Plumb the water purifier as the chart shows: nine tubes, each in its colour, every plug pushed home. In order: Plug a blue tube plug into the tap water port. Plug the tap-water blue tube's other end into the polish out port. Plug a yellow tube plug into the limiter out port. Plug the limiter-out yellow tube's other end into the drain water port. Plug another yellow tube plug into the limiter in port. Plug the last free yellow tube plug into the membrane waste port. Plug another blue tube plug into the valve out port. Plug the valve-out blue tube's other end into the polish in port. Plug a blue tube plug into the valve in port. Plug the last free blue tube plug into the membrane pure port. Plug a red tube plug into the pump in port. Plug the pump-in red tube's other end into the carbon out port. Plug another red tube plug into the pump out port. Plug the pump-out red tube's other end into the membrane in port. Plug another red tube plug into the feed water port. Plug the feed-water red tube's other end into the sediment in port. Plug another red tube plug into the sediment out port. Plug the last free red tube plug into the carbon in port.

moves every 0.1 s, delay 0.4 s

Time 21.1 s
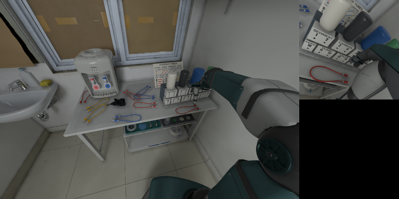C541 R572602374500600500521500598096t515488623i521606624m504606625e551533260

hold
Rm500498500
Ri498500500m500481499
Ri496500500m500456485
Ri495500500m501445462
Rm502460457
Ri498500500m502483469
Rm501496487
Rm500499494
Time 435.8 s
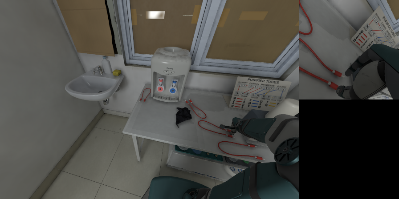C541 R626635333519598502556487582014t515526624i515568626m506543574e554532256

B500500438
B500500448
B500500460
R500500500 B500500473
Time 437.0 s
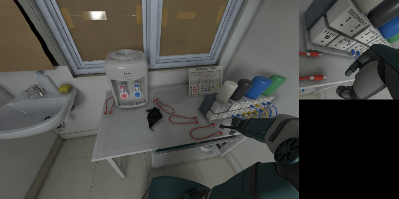C541 R626635333519598502556487582014t515526624i515568626m506543574e554533256

R496509511492484490500
R495511513490480488500
R494512515490479487500
R493512515491479487500
R494510512492482488500
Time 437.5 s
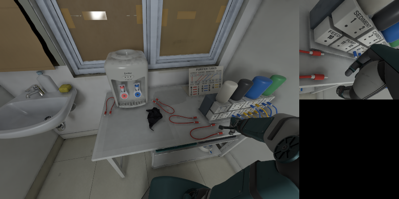C541 R626636334523597500549488586014t515526624i515568626m506543574e555533257

R495507508494487491500
R497504505497493495500
hold
hold
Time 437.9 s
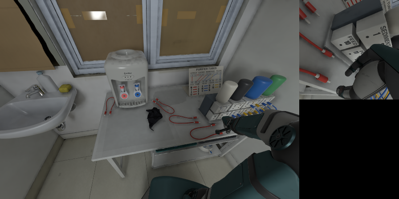C541 R624641340542591496520495598014t515526624i515568626m506543574e559534262

hold
R500506500500501501500
R500513499500502503500
R500520498500503504500
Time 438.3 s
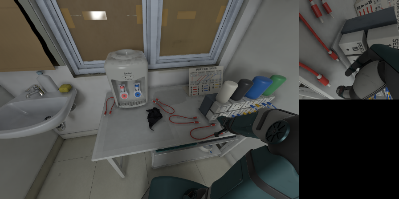C541 R624643342550586497507500600014t515526624i515568626m506543574e560534264

R500523498500503503500
R500522499500502502500
R500518499500501501500
R500513499
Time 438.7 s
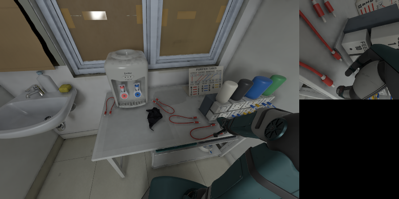C541 R623646342548588496509500600014t515526624i515568626m506543574e561535266

R500510500
R500506500
hold
Rt500504500i500495500
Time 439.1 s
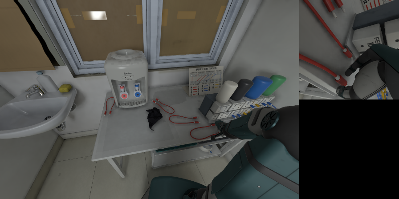C541 R623655341545589494512500599014t515526624i515568626m506543574e566537272

hold
Ri501495500
Rt500503501i501493500
Rt500503500
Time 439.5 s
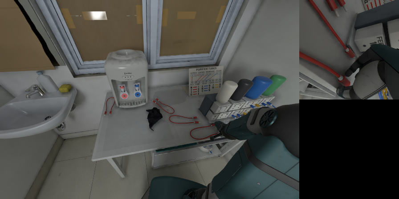C541 R624656342546589495512499599014t515526624i515567625m506543574e567537274

R500504498499501501500t500504500i501492499
Rt500506500i501490499
Ri501490499
Rt500501500i501492499
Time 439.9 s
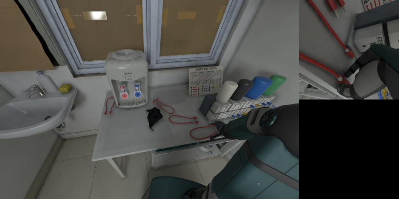C541 R624656342546589495512499599009t515530625i515564626m506543574e567537274

Rt502511496i503484494m500500498
Rt503522491i505473488m500500497
Rt504530486i507467483m500500497
Rm500500497
